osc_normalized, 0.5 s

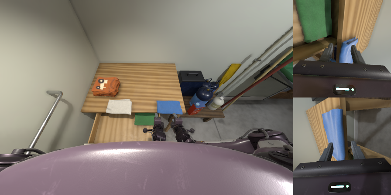R 398 -212 490, 81 -1 -59, -59 0 -81, 48. L 398 -70 489, 81 -1 -59, 59 0 81, 48. Base. Head 0 58. Camera 122 9 1235, 53 0 -85, 0 -100 1

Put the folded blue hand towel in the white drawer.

[0.001, -0.030, -0.008, 0.013, 0.000, 0.000, 0.13, 0.003, -0.027, -0.005, 0.003, 0.002, -0.001, 0.13, 0.000, -0.299, -0.001, 0.000, 0.000]
